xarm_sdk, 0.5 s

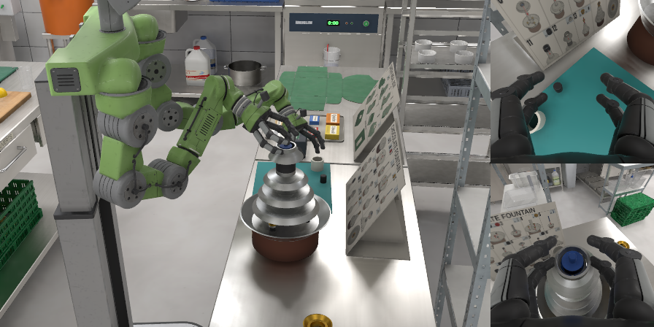R 493 -29 362, 76 -43 -48, -49 -87 0, 43, tips 18 -29 146, 18 29 147, -18 33 147, -18 -33 147. L 604 337 129, 44 -59 -67, -80 -60 0, 81, tips 19 48 147, 18 -48 147, -18 -48 146, -18 48 146. Base. Camera 365 -1576 1149, 0 87 -48, 100 -2 -3
right.set_servo_cartesian([493.2, -28.6, 361.6, 179.5, -61.0, -29.2])
right.set_gripper_position(288)
right.move_thumb(18.4, -29.3, 146.4)
right.move_index(18.4, 29.4, 146.6)
right.move_middle(-18.4, 33.1, 146.8)
right.move_ring(-18.4, -33.2, 146.9)
left.set_servo_cartesian([603.5, 336.6, 129.1, 179.8, -47.8, -53.1])
left.set_gripper_position(543)
left.move_thumb(18.5, 48.2, 146.7)
left.move_index(18.4, -48.3, 146.9)
left.move_middle(-18.4, -47.6, 146.5)
left.move_ring(-18.4, 47.6, 146.3)
base.move(0.0, 0.0, 0.0)

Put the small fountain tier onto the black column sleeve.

right.set_servo_cartesian([493.7, -28.6, 353.3, 179.6, -61.0, -29.3])
right.set_gripper_position(287)
right.move_thumb(18.4, -29.5, 146.4)
right.move_index(18.4, 29.1, 146.1)
right.move_middle(-18.4, -6.8, 130.9)
right.move_ring(-18.4, 6.9, 131.8)
left.set_servo_cartesian([603.4, 336.6, 129.2, 179.8, -47.9, -53.0])
left.move_thumb(18.5, 48.4, 146.7)
left.move_index(18.4, -48.1, 146.9)
left.move_middle(-18.4, -47.6, 146.4)
left.move_ring(-18.4, 47.7, 147.1)
